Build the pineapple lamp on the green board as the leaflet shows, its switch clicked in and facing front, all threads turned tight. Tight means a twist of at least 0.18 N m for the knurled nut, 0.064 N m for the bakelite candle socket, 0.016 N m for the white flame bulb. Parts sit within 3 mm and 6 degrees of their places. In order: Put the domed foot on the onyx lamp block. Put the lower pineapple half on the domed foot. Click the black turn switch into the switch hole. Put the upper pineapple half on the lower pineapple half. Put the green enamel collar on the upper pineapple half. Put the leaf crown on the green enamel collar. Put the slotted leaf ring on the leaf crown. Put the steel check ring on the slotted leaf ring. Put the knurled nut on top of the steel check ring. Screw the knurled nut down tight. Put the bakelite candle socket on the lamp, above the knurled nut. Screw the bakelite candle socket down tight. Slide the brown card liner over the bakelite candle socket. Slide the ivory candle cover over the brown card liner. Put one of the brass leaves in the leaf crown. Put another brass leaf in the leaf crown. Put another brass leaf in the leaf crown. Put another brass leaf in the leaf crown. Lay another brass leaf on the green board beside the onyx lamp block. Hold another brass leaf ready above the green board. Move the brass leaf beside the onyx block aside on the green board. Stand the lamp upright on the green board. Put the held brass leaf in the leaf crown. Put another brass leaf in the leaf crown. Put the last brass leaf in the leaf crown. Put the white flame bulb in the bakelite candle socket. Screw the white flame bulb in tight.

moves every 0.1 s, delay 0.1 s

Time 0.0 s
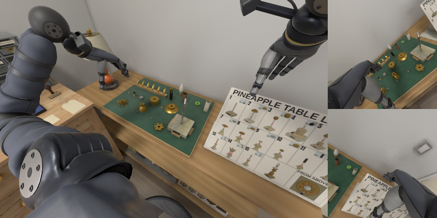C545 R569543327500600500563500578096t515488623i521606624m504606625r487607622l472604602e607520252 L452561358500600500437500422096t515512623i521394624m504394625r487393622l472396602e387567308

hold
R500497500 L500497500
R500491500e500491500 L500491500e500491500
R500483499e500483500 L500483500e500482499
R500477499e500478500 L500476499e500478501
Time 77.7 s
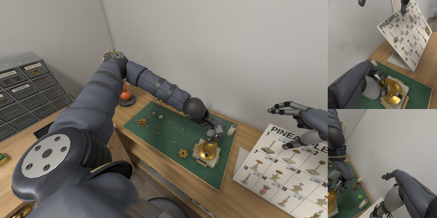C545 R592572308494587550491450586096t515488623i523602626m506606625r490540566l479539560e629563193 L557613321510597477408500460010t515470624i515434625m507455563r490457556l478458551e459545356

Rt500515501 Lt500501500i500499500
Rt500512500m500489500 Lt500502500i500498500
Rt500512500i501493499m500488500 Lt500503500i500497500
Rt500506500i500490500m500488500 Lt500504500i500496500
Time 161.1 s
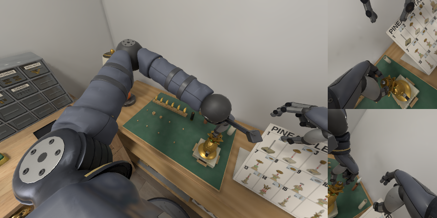C545 R591569308495586550492449586058t515510625i524583625m507584625r490540566l478539559e629569195 L557599321500600500422500437011t515471623i515434625m507456570r490458562l479459556e474535354

Lt496485497i505515496
Lt497484497i505515496
Lt497483497i503516496
Lt499483497i502516496
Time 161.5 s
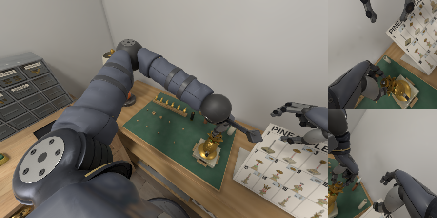C545 R591569308495586550492449586058t515510625i524583625m507584625r490540566l478539559e629569195 L557598321500600500422500437009t509470624i522436626m507456570r490458562l479459556e474535354

Lt501483497
Lt496497500i503503500
Lt496500500i503500500
Lt495501500i504498500
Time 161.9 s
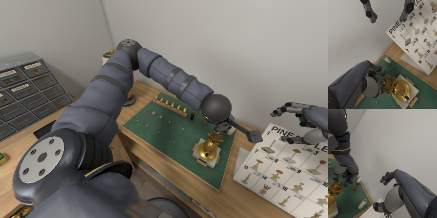C545 R591569308495586550492449586058t515510625i524583625m507584625r490540566l478539559e629569195 L557598321500600500422500437003t501466624i529440626m507456570r490458562l479459556e474535354

Lt499503499i502496499
Lt505507500i496493500
Lt513509500i488492500
Lt516507500i484493500
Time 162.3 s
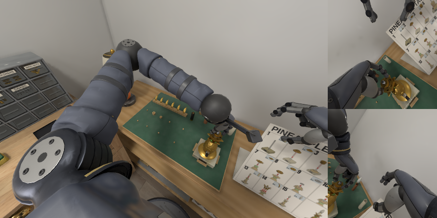C545 R591569308495586550492450586058t515510625i524583625m507584625r490540566l478539559e629569195 L557599321500600500422500437008t499469624i531436625m507456570r490458562l479459556e474535353

Lt513502500i488498500
Lt507495499i495505499
Lt503488498i500513498
Lt501485497i502516497
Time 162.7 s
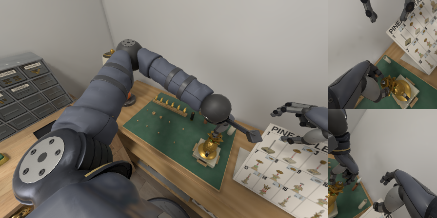C545 R591569308495586550492450586058t515510625i524583625m507584625r490540566l478539559e629569195 L557599321500600500422500437015t516474624i515431625m507456570r490458562l479459556e474535353

Lt498487497i502514497
Lt497487497
Lt496487497i503514496
Lt496486496i505514495
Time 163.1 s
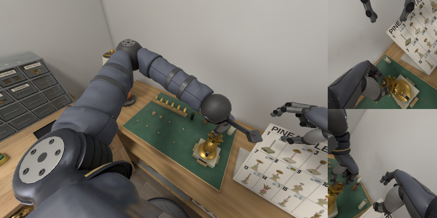C545 R591569308495586550492449586058t515510625i524583625m507584625r490540566l478539559e629569195 L557599321500600500422500437011t515471624i515434625m507456570r490458562l479459556e474535354

Lt496485496i505515495
Lt497484497i505515496
Lt498483497i503516496
Lt500482497i501516496
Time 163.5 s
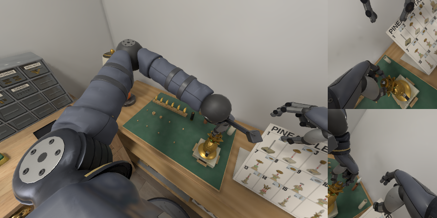C545 R591569308495586550492450586058t515510625i524583625m507584625r490540566l478539559e629569195 L557599321500600500422500437009t508470624i523436625m507456570r490458562l479459556e474535353

hold
Lt497498500i503501500
Lt496501500i505498500
L500501501t496502500i504497500
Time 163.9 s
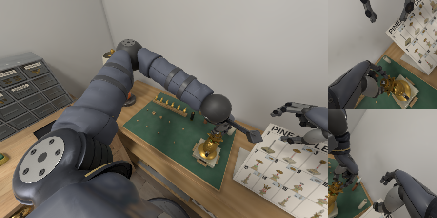C545 R591569308495586550492449586058t515510625i524583625m507584625r490540566l478539559e629569195 L557599321500600500422500437003t501466624i529440625m507456570r490458562l479459556e474535354

Lt501505500i498494500
Lt509508500i490492500
Lt516508500i485493500
Lt515506500i486496500
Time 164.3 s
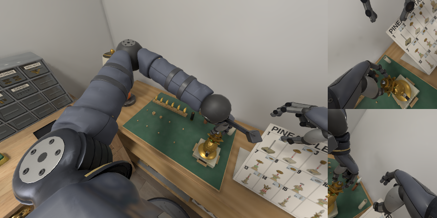C545 R591569308495586550492450586058t515510625i524583625m507584625r490540566l478539559e629569195 L557599321500600500422500437011t501471624i528434625m507456570r490458562l479459556e474535353

Lt510499499i493502499
Lt504490498i498510498
Lt501485497i501515497
Lt498487497i502514497
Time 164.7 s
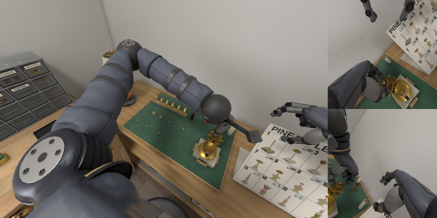C545 R591569308495586550492450586058t515510625i524583625m507584625r490540566l478539559e629569195 L557599321500600500422500437013t516473623i515433625m507456570r490458562l479459556e474535353

Lt497488497
Lt497487497i504514496
Lt496486497i504514496
Li505515496
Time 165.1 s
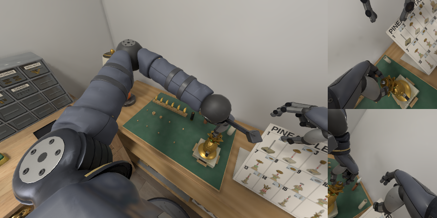C545 R591569308495586550492449586058t515510625i524583625m507584625r490540566l478539559e629569195 L557599321500600500422500437011t514471623i516434625m507456570r490458562l479459556e474535354

Lt497484497i504515496
Lt498483497i503516496
Lt499483497i501516496
Lt501483497i500516496
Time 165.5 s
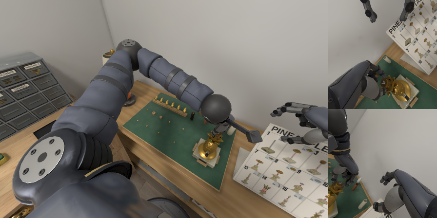C545 R591569308495586550492449586058t515510625i524583625m507584625r490540566l478539559e629569195 L557599321500600500422500437008t506469624i524437625m507456570r490458562l479459556e474535354

Lt496497500i503503500
Lt496500500i504499500
Lt496502500i504497500
Lt499504500i501496500
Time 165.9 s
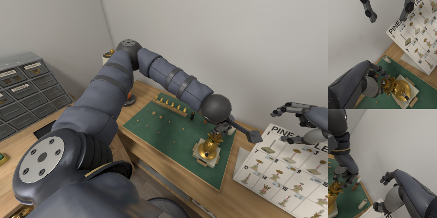C545 R591569308495586550492449586058t515510625i524583625m507584625r490540566l478539559e629569195 L557599321500600500422500437004t500466624i530440626m507456570r490458562l479459556e474535354

Lt506507500i494493500
Lt514508500i487492500
Lt517506500i485494500
Lt512501499i489499499
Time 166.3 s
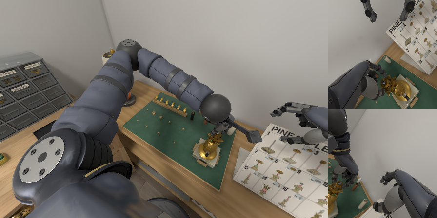C545 R591569308495586550492450586058t515510625i524583625m507584625r490540566l478539559e629569195 L557599321500600500422500437013t505473624i525432626m507456570r490458562l479459556e474535354

Lt506494499i496507499
Lt502487497i501514497
Lt501485497i502515497
Lt497487497
